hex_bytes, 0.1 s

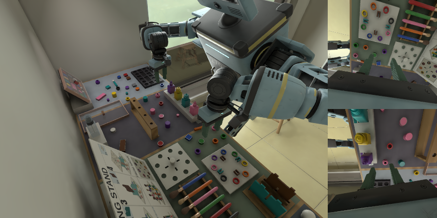R -32 524 804, 1 100 0, -74 0 -67, 39. L 156 494 408, 0 100 0, -85 0 -52, 48. Base. Camera 666, -2 68 73, 100 3 0

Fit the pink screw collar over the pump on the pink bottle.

79A80388E7FB7FC62EA45800800800800800800900800800800
